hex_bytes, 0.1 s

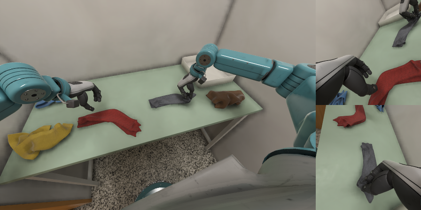R 158 439 396, 34 92 -20, -80 40 46, 0, tips 14 36 125, 21 51 126, 4 50 126. L -259 362 290, 0 100 0, -17 0 -99, 32, tips 15 -23 124, 21 -71 125, 4 -70 125. Base. Head -22 52. Camera 1305, 0 79 61, 100 0 0

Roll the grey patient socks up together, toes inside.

80180C7F18437FC7FBFFF800800800800800800800800800800800800800800800AA9800800800800800800800800800800800800800800
